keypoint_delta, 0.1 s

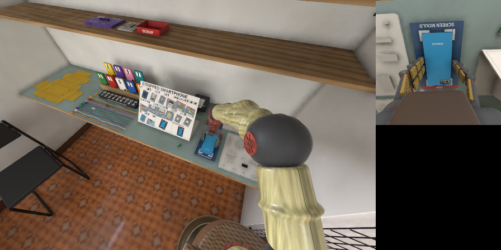R 143 773 463, -1 100 0, -92 -1 38, 82. Camera 1613, 0 79 61, 100 0 0

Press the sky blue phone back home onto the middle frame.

R500495500499499501499499501
